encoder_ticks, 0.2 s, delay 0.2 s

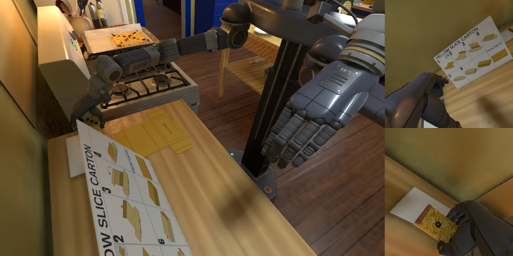R joints 13 84 -68 34 49 -65 33, 761 -185 973, 0 0 -100, 98 -19 0, 50, tips 16 13 124, 21 78 125, 4 78 125, -13 78 122, -28 74 109. L joints 67 102 -40 85 84 -106 19, 469 361 1241, -1 0 -100, -100 0 1, 96, tips 15 12 123, 21 -106 124, 4 -106 125, -13 -107 122, -28 -104 102. Torso joints 559. Base. Camera 757 466 1499, -41 -59 -69, -83 55 2
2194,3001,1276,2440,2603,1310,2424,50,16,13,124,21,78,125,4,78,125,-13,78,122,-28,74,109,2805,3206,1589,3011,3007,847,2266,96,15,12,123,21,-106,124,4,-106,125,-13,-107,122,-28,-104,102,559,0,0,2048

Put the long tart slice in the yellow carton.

2196,3002,1275,2446,2601,1307,2427,35,16,16,124,21,76,125,4,77,125,-13,78,122,-28,74,109,2808,3206,1592,3013,3009,845,2265,96,15,12,123,21,-106,124,4,-106,125,-13,-107,122,-28,-104,102,559,1,0,2048
